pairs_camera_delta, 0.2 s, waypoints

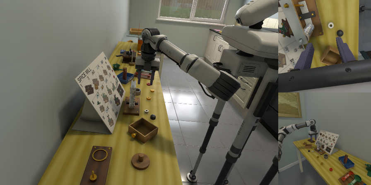R 31 -53 858, -9 87 48, 100 9 3, 50. Camera 1402, 8 -88 -48

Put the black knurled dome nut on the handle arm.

position x=+35 y=+27 z=-23 rotation rx=-0.2 ry=+0.1 rz=-0.3
